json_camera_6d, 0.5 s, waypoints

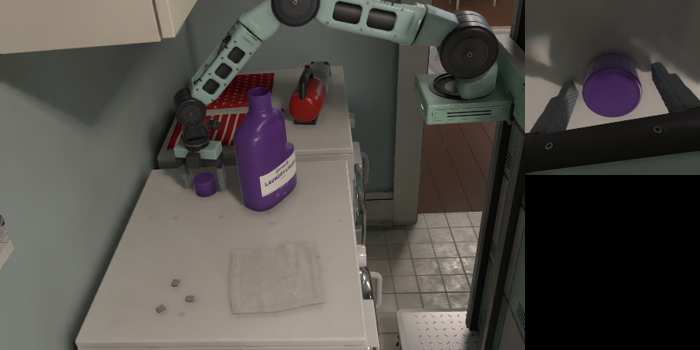R -149 24 1371, 11 83 55, 96 6 -28, 86. Camera 779, -11 -83 -55
{"arm": {"position": [-0.149, 0.024, 1.371], "rotation": [0.268, -0.555, 0.787, 0.957, 0.064, -0.282], "gripper": 0.086}}

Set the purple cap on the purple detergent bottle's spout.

{"arm": {"position": [-0.149, 0.024, 1.372], "rotation": [0.268, -0.556, 0.787, 0.957, 0.063, -0.282], "gripper": 0.016}}
